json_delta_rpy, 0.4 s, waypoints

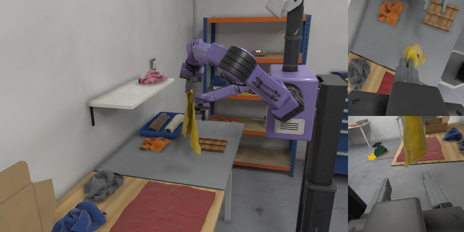R 469 -178 202, -16 97 -21, 99 16 0, 60. L 471 58 414, 28 -41 -87, -96 -18 -22, 3. Base. Camera 148 1323 732, 28 -90 -32, -96 -29 -3

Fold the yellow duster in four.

{"right": {"position": {"x": 0.1, "y": 0.3, "z": 0.1}}, "left": {"position": {"x": 5.1, "y": -2.5, "z": -3.7}, "rotation": {"roll": 17.7, "pitch": 0.0, "yaw": 5.8}}, "base": {"forward": -0.1, "left": 0.0, "turn_left": 0.0}}
